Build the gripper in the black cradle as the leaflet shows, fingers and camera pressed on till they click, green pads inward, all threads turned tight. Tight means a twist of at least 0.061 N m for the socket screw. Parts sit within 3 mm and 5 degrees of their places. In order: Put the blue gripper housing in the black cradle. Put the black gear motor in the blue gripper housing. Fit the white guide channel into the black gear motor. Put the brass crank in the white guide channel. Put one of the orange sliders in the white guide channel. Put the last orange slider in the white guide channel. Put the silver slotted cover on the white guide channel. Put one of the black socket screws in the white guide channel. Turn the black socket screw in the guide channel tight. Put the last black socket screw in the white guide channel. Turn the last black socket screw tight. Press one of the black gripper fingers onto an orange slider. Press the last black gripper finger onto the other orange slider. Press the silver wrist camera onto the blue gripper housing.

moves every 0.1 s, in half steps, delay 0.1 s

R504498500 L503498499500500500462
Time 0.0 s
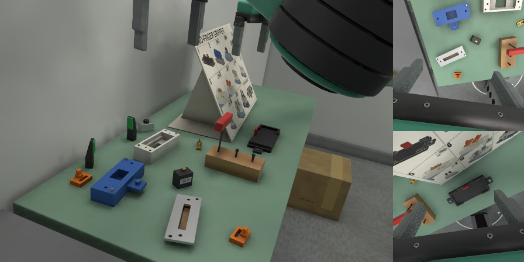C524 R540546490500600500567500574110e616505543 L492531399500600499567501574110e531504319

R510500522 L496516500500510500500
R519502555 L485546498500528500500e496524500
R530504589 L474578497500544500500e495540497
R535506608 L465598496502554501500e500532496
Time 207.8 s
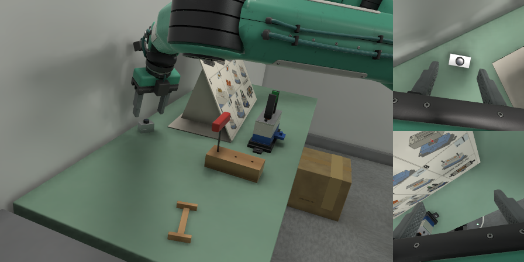C524 R559550552500600500567500574110e650511568 L479591472485596523584500554062e506513371

L498528508500502500500
L496542511
L495542513
L497538510500502500500e498514524
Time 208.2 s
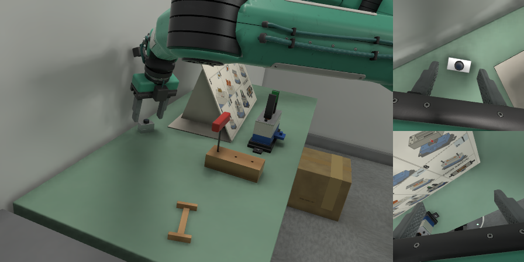C524 R559550552500600500567500574110e650511568 L478597473485596523585500553062e506516373

L498528508
L500516504
hold
hold
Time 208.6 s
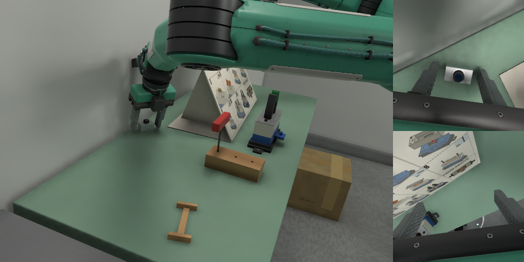C524 R559550552500600500567500574110e650510568 L477603475486596523585500553062e506518376

L503498499
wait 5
L504498500500500500460
L504498500500500500460
L502496501500500500460
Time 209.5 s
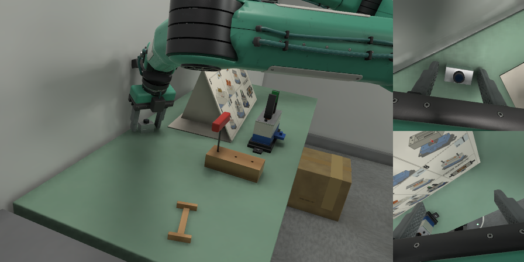C524 R559550552500600500567500574110e650510568 L477604475486596523585500553058e506518376

L502496501500500500461
hold
L503498499
L501488494
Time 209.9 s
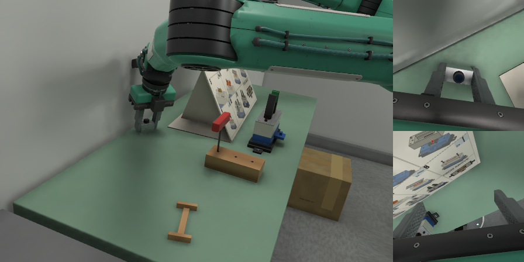C524 R559550552500600500567500574110e650510568 L477604475486596523585500553039e506518377

L498470483501498503500
L487456458502496501500
L475450423500492500500
L474436413498490499500e513474429
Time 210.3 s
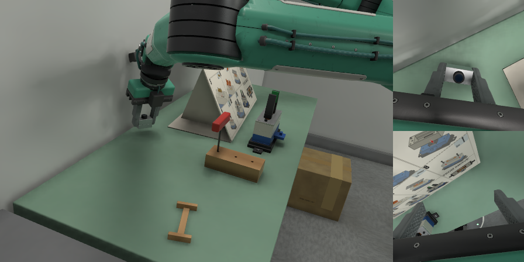C524 R559550552500600500567500574110e650510568 L475597469485596523584500554039e506516372

L482406434500490500500
L492378465500490500500
L498366487498490499500
L503364499498490499500e505456499
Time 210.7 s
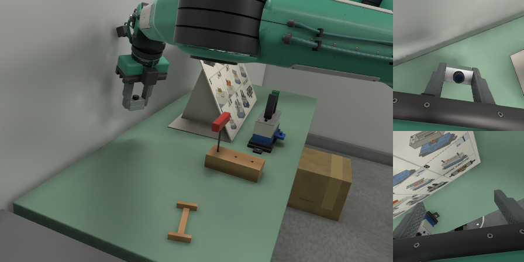C524 R559550552500600500567500574110e650511568 L471577457483596522579500561039e509511357

L504364500500490500500e505450507
L516368496500490500500e506454506
L537374489500490500500e509460496
L565398480500490500500e513468482
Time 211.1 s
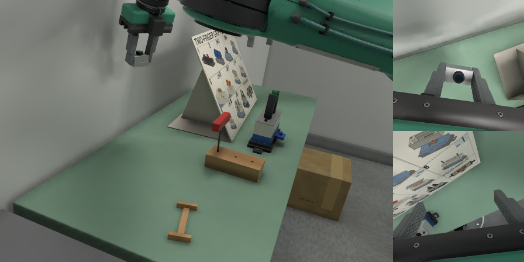C524 R559550552500600500567500574110e650511568 L473550456481596521575500566039e511501356

L597432468498490499500e515482467
L617466461498490499500e516494456
L627488460498490499500e515502458
L630498459499490497500e515504462
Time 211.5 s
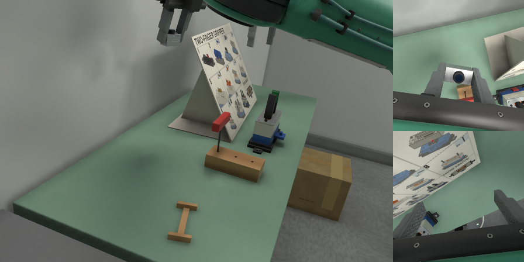C524 R559550552500600500567500574110e650510568 L493538450479596519570501572039e515497348

L628502458499490497500e514504464
L630500462501490498500e511500476
L634500469498490499500e505490491
L632500488498490499500e497474521
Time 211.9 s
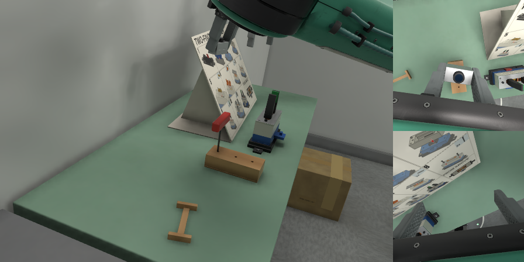C524 R559550552500600500567500574110e650510568 L519538441478596518564500577039e518498341

L630500519498490499500e486450564
L623500550499490497500e479434604
L610498577499490497500e482424635
L602500591501490498500
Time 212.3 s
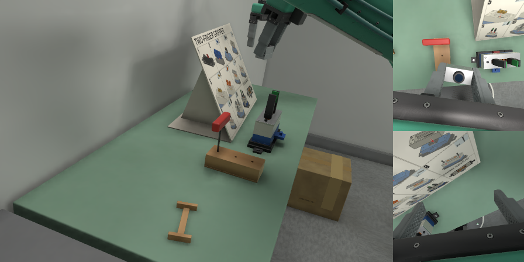C524 R559550552500600500567500574110e650510568 L544538447477596516558501582039e516488351

L598500598501490498500
L596510597501490498500
L591530594500490500500e525460665
L575562578502490501500e524486646
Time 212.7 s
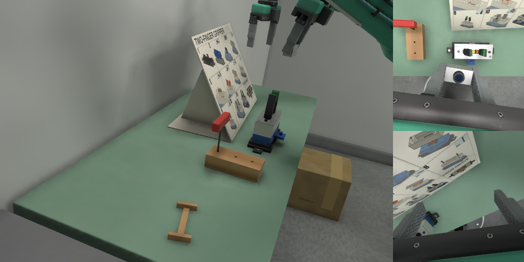C524 R559550552500600500567500574110e650510568 L563539466476596513551501586039e516474384

L551596552503490499500e510520614
L526620527501490498500e496550590
L508630509501490498500e490564570
L502630501503492499500e489572556
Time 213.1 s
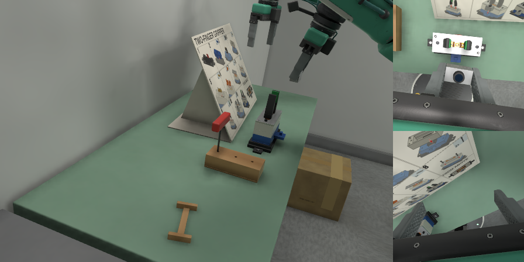C524 R559550552500600500567500574110e650510568 L572559476475596511545501589039e519476410

L501628498503492499500e488576549
L502612497500492500500
L502584497500494500500
L502554497
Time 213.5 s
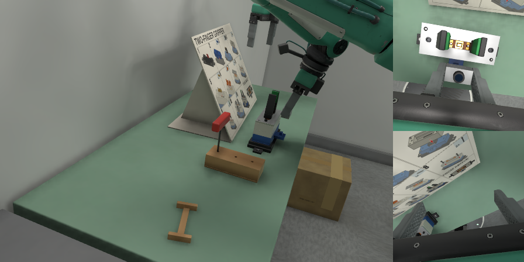C524 R559550552500600500567500574110e650510568 L572584476475596510539501592039e517490421

L501522498
hold
L503498499
hold
L501502498
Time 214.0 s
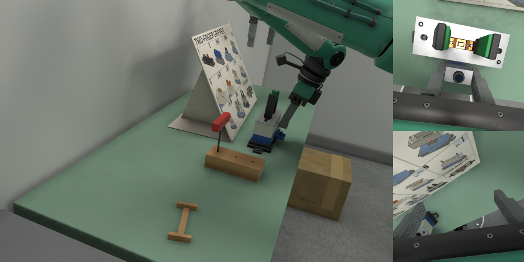C524 R559550552500600500567500574110e650510568 L572589476475596511539500592039e517495423

L501504498
L499506497
L499508497
L501508498
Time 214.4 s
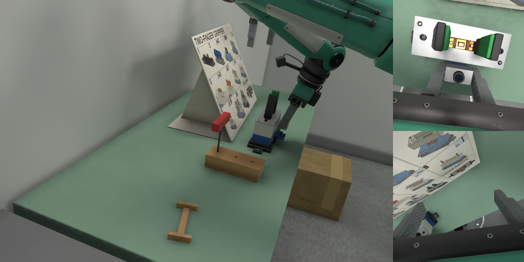C524 R559550552500600500567500574110e650510568 L572590476475596511539500592039e517496423

L501508498
L501508498
L501508498
L501508498
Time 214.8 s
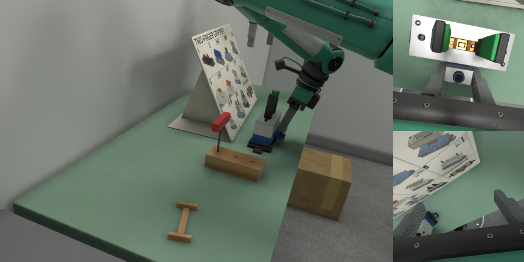C524 R559550552500600500567500574110e650510568 L572592476475596511539500592039e516498424

L501506498
L501504498
L501504498
hold
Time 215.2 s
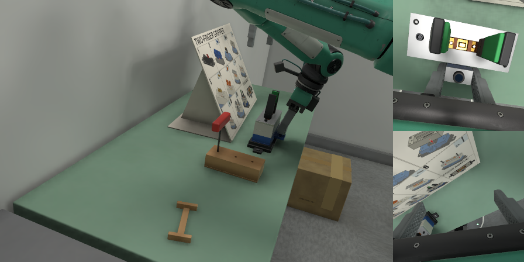C524 R559550552500600500567500574110e650510568 L572593476475596511539500592039e516499424

L499504497
hold
L500504500
hold
L501506498
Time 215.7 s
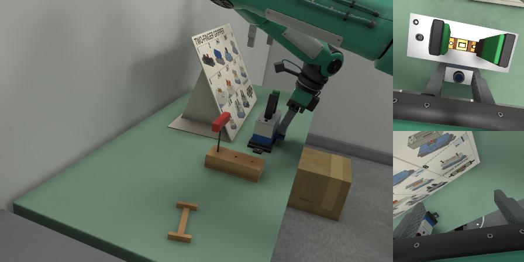C524 R559550552500600500567500574110e650511568 L572593476475596510539500592039e516499424

L500502500
hold
hold
hold
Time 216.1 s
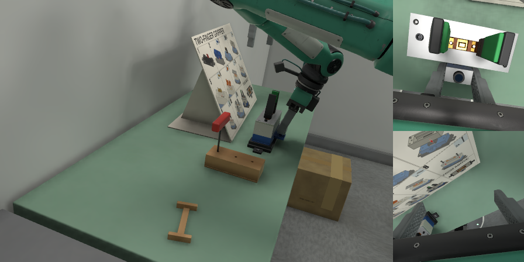C524 R559550552500600500567500574110e650511568 L572593476475596510539500592039e516499424

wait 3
L500502500
L498500499
L497500498
hold
L499504497
L501504498
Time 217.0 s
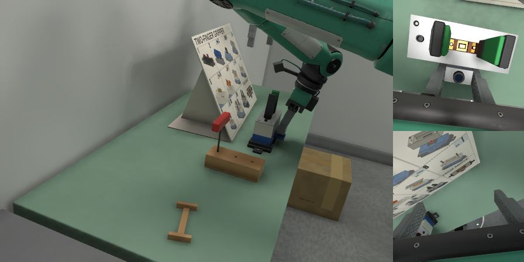C524 R559550552500600500567500574110e650511568 L571594476475596511539500592039e516499424

L501506498
hold
L501500498
L503496499
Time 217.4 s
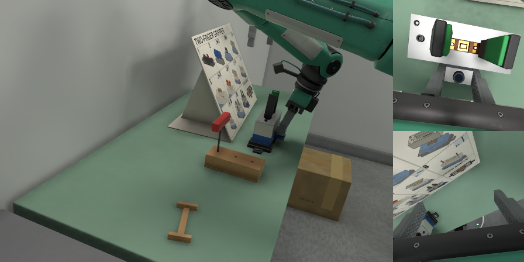C524 R559550552500600500567500574110e650511568 L572594475475596511539500592039e516500424

hold
hold
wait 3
L502498501
L502494501
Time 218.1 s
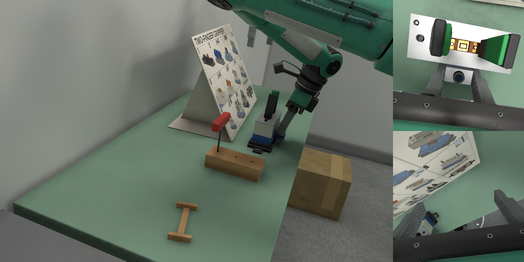C524 R559550552500600500567500574110e650510568 L572594476475596511539500592039e516500424

L500492500
hold
L498500499
L498504499
